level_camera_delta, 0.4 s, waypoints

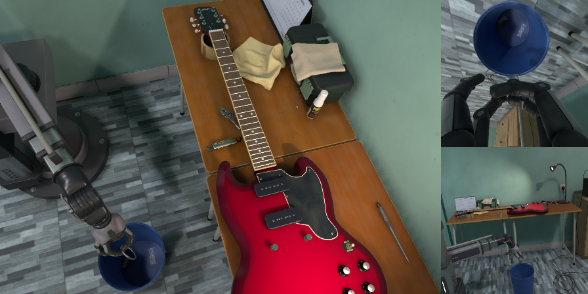R -239 1057 160, 25 92 -31, 78 0 63, 22, tips 18 -58 146, 18 -21 106, -18 -6 135, -18 -14 147. Camera 1479, 6 89 44, 100 -7 0

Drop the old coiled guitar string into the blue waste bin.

R500546500499500499499t500500500i500500500m500499499r500503499
